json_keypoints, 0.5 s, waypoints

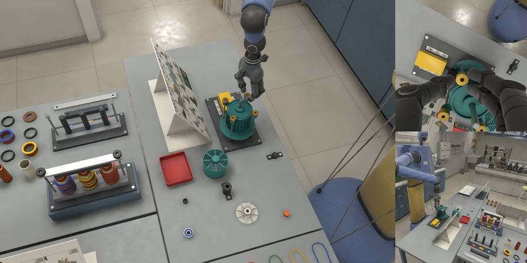R 584 -394 199, -1 1 -100, -38 93 2, 21, tips 0 -23 177, 15 21 178, -15 21 178. Base. Camera 1033 484 1357, -15 -54 -83, -96 27 0
{"arm": {"points": [584.6, -396.3, 319.3, 591.4, -413.6, 198.9, 575.9, -375.4, 199.6], "thumb": [0.0, -22.5, 176.6], "index": [15.2, 21.0, 178.4], "middle": [-15.2, 21.4, 178.0]}, "base": [0.0, 0.0, 0.000]}

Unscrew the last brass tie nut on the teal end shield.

{"arm": {"points": [582.3, -396.3, 319.3, 571.5, -411.8, 199.0, 594.7, -376.9, 199.7], "thumb": [0.0, -23.2, 177.0], "index": [15.2, 21.3, 178.5], "middle": [-15.2, 21.2, 178.7]}, "base": [0.1, 0.0, 0.000]}
